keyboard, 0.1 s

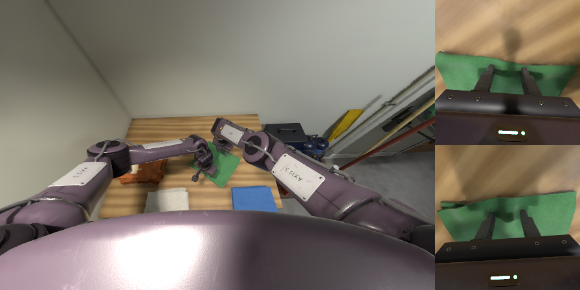R 28 777 429, -2 100 -3, 83 1 -56, 46. L -58 777 297, 1 100 3, -83 -1 56, 47. Base. Head 0 58. Camera 1236, 0 85 53, 100 0 0

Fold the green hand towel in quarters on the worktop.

R> z3 L> x4
